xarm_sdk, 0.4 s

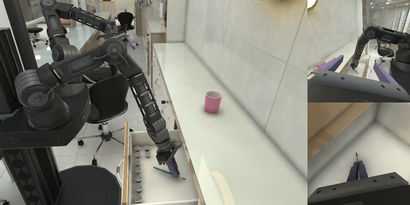R 584 -245 26, 33 -20 -92, -52 -85 0, 7. L 355 146 483, 29 -92 -26, -94 -21 -28, 110. Camera 423 -900 779, 8 87 -50, 100 -9 0
right.set_servo_cartesian([583.8, -245.2, 25.9, -179.7, -23.0, -31.7])
right.set_gripper_position(51)
left.set_servo_cartesian([355.4, 145.8, 483.4, -133.2, -67.3, -121.7])
left.set_gripper_position(850)

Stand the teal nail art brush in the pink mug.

right.set_servo_cartesian([555.7, -245.3, 104.2, -177.5, -27.6, -29.8])
right.set_gripper_position(7)
left.set_servo_cartesian([354.9, 145.6, 483.7, -133.1, -67.2, -121.8])
